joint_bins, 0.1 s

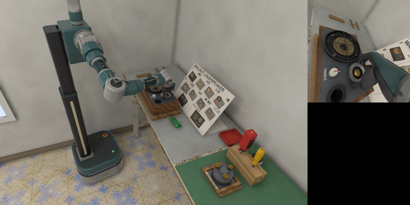R joints 0 73 -8 99 95 -54 -40, 464 -371 114, 0 1 -100, 74 67 1, 62, tips 12 8 124, 24 84 125, 7 86 125, -10 41 58, -21 40 53. Torso joints 770. Base. Camera -160 -1270 898, 40 68 -62, 87 -49 3

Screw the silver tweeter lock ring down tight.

119 133 131 134 118 139 152 127 129 128 128 128 128 128 128 128 128 128 129 127 128 128 127 128 128 128 128
